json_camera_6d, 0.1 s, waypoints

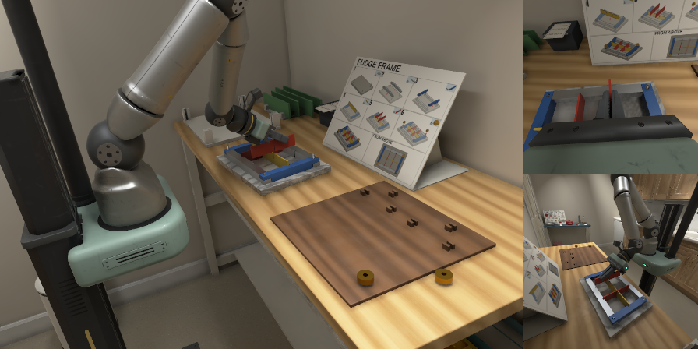R 63 -107 1218, 79 27 55, 46 32 -83, 3. Camera 513, -12 -90 -42
{"arm": {"position": [0.063, -0.107, 1.218], "rotation": [0.398, -0.908, -0.133, 0.463, 0.324, -0.825], "gripper": 0.003}}

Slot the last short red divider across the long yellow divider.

{"arm": {"position": [0.062, -0.102, 1.220], "rotation": [0.402, -0.906, -0.132, 0.450, 0.321, -0.833], "gripper": 0.000}}
